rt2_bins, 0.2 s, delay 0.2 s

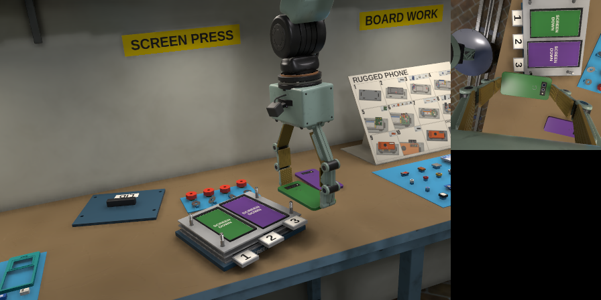R 33 -621 897, -2 0 -100, 14 -99 -1, 137. Base. Camera 442 106 1277, -29 -91 -31, -94 33 -9

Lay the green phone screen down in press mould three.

0 166 122 124 129 129 135 71 128 128 128
